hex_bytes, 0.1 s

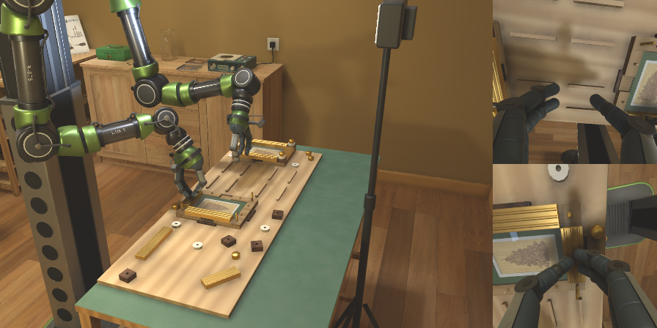R -180 694 1267, 0 100 0, -94 0 35, 2, tips 0 -10 145, 12 7 147, -12 10 147. L -29 633 1413, 0 100 0, -36 0 -93, 42, tips 0 30 145, 12 -30 146, -12 -29 146. Camera 1572, -1 43 90, 100 1 0

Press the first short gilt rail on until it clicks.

807807836800800800FED80080C8018008008008008008007FC8027FD800800800A97800800800800800800800800800
